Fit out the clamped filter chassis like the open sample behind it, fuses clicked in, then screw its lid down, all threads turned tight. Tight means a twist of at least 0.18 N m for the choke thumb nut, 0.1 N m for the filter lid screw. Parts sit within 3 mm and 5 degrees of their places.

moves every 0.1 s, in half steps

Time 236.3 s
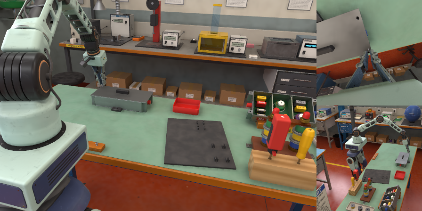C526 R428613550508594533403500525009e418503452

R500490502
hold
R500506502
R500516502
R500518500
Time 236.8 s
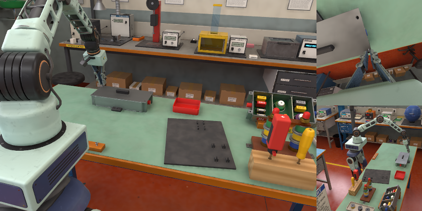C526 R428613551508594532403500525010e418503452

R500518498
hold
hold
R500504498e490500499
R500492496e492492494
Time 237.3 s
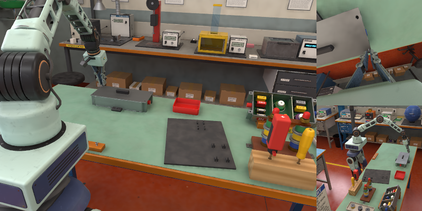C526 R428613550508594533403500525009e417503452

R500490494
R500492496
R500506498
R498514500
R498518500
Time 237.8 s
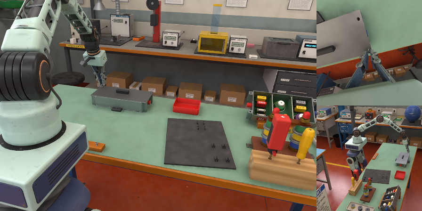C526 R428613550508594532403500525009e417502452

R500518500
hold
hold
R498504500
R498492500
